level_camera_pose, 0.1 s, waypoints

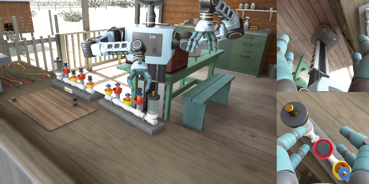R 17 392 945, 4 76 -65, -100 0 -6, 57, tips 19 -37 131, 19 36 131, -19 34 130, -19 -34 130. L 312 211 1017, 0 100 0, -93 0 -38, 112, tips 19 66 131, 19 -66 131, -19 -66 131, -19 66 131. Base. Camera 1465, 1 40 92, 100 -3 0
R504598486504576435400500494057t500500500i500500500m500500500r500500500 L578553504500600500407500462112t500500500i500500500m500500500r500500500 B500500500

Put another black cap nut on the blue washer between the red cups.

R504598486504576435400500494058i500501500m500503501r500497501 L578553504500600500407500463112
